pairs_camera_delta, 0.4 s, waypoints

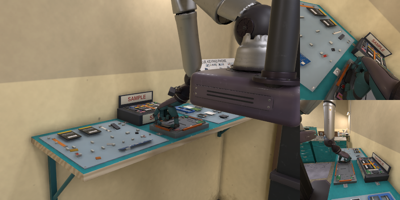R 64 110 1095, -2 98 21, -76 -15 64, 31, tips 16 15 107, 16 79 108, 6 44 74, -10 40 66, -21 39 60. Base. Camera 355, 3 -98 -21

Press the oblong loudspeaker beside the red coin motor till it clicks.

position x=+0 y=+0 z=+0 grip=-8 thumb thumb_x=+1 thumb_y=+6 thumb_z=-1 index index_x=+1 index_y=-7 index_z=-1 middle middle_x=+0 middle_y=+0 middle_z=+0 ring ring_x=+0 ring_y=+0 ring_z=+0 little little_x=+0 little_y=+0 little_z=+0 | base forward=+0 left=+0 turn_left=+0.0
